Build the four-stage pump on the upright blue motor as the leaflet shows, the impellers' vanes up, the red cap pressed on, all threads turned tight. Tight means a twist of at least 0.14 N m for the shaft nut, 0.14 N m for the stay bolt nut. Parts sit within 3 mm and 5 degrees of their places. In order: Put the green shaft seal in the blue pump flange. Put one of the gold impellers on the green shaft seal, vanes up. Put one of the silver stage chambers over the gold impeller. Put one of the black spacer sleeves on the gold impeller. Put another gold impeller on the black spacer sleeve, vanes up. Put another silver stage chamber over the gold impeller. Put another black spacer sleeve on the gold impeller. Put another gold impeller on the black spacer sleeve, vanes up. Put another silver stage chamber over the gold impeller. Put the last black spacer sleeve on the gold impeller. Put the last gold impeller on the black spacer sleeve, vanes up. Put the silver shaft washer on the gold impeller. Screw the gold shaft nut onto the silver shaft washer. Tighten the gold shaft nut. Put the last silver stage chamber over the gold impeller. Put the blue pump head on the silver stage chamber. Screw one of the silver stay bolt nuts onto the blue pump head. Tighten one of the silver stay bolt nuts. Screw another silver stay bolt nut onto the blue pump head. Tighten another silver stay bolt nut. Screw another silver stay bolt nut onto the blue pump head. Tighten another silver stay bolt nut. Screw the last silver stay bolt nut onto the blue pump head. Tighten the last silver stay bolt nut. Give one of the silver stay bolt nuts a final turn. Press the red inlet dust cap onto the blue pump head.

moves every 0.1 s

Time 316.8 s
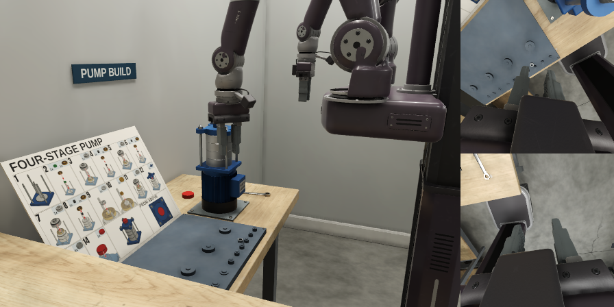C514 R568537575500600500537500593045e593420546 L501560473500600500591500541026e527438462

L507546472499473500500
L508547472499473501500
Re500499500 L508547472500474501500e479539490
Re500499500 L508546473500474501500e483542486
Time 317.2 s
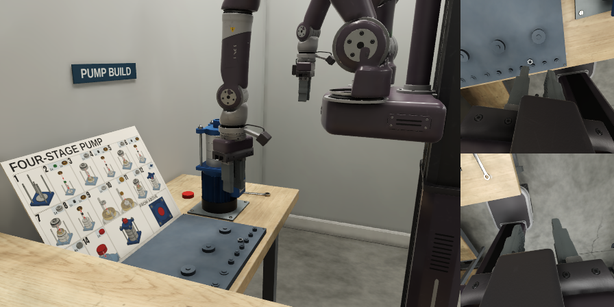C514 R568537575500600500537500593045e593420546 L504581462501600500568500573026e516453459

Re500499500 L507543477500476501500e489541486
L506540482500478501500
L504530489500484500500
L503519495500490500500
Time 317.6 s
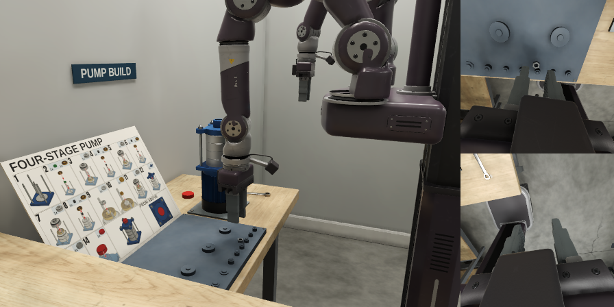C514 R568537575500600500537500593045e593420546 L505596455501600500545500589026e512468454

Re500499500 L502510499500495501500e508511497
hold
hold
hold
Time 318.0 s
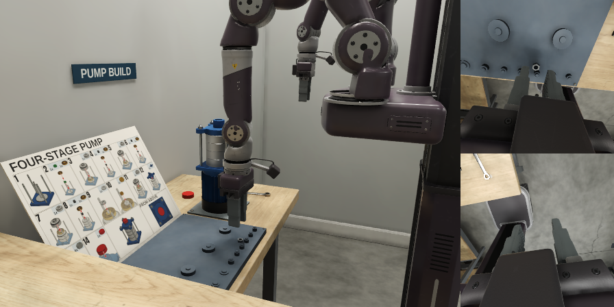C514 R568537575500600500537500593045e593420546 L506597455500600500543500590026e514471454

hold
hold
L500505499500500500495
L501512499e491512501
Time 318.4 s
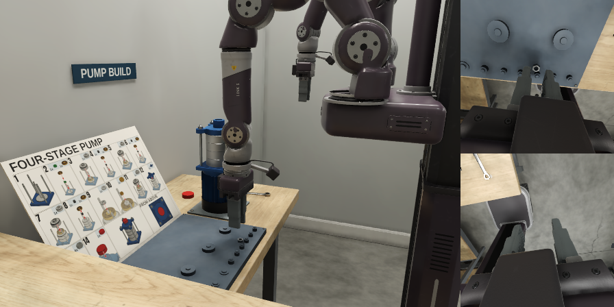C514 R568537575500600500537500593045e593420546 L506599455500600500543500590021e514472454

L501520499e486519503
L500524499
L499520499
L500512500
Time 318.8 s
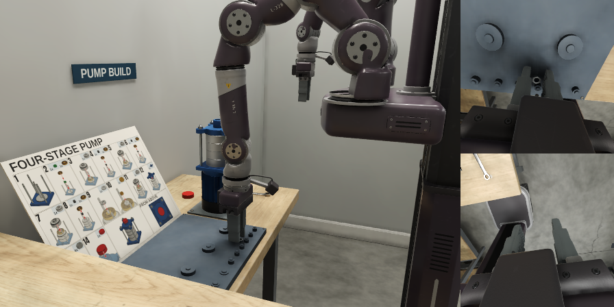C514 R567537575500600500537500593045e593420546 L505608455500600500543500590021e509481454

hold
L501500500
hold
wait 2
L501500499500500500487
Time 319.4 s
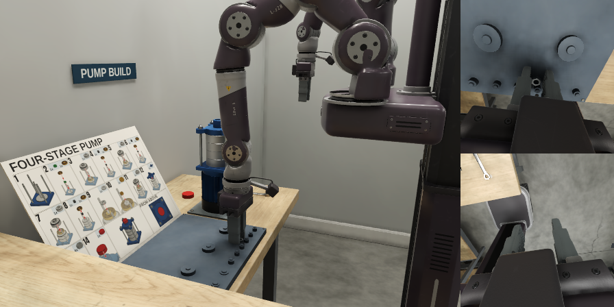C514 R568537575500600500537500593045e593420546 L506609455500600500543500590021e509482455

hold
hold
L500499500
hold
L501499500500500500496
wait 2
